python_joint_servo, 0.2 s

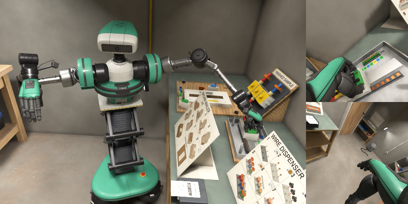R joints 40 85 7 112 86 -94 21, 427 -411 310, 0 0 -100, 100 0 0, 96, tips 15 -12 123, 21 106 124, 4 106 125, -13 107 122, -28 104 102. L joints -39 124 11 68 90 -48 75, 541 637 92, 1 1 -100, -41 -91 -1, 25, tips 14 -20 124, 14 -74 125, 7 -45 62, -10 -43 56, -22 -42 51. Torso joints 235. Base. Camera 1343 -194 826, -83 26 -49, 29 96 3
right.servo_j([0.694, 1.476, 0.124, 1.952, 1.497, -1.641, 0.369])
right.gripper.move(0.096)
right.move_thumb(0.015, -0.012, 0.123)
right.move_index(0.021, 0.106, 0.124)
right.move_middle(0.004, 0.106, 0.125)
right.move_ring(-0.013, 0.107, 0.122)
right.move_little(-0.028, 0.104, 0.102)
left.servo_j([-0.675, 2.170, 0.197, 1.187, 1.572, -0.838, 1.314])
left.gripper.move(0.025)
left.move_thumb(0.014, -0.020, 0.124)
left.move_index(0.014, -0.074, 0.125)
left.move_middle(0.007, -0.045, 0.062)
left.move_ring(-0.010, -0.043, 0.056)
left.move_little(-0.022, -0.042, 0.051)
torso.move(0.235)
base.move(0.000, 0.000, 0.000)

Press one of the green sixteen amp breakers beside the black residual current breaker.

right.servo_j([0.899, 1.456, -0.072, 1.945, 1.479, -1.660, 0.379])
left.servo_j([-0.753, 2.176, 0.217, 1.150, 1.592, -0.809, 1.311])
left.gripper.move(0.010)
left.move_thumb(0.018, -0.048, 0.116)
left.move_index(0.018, -0.046, 0.117)
left.move_ring(-0.011, -0.042, 0.056)
left.move_little(-0.021, -0.041, 0.051)
torso.move(0.234)
